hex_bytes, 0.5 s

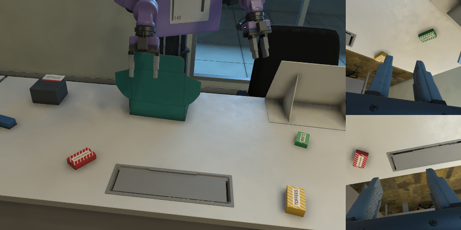R -81 468 961, -2 90 -44, 100 -2 -8, 71. L 349 446 1120, 20 84 -50, 94 -3 33, 35. Base. Camera 1483, 2 55 84, 100 -4 0

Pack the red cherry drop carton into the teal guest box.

75951EB7F9258BDAA53FF800800800800800800A1D800800800
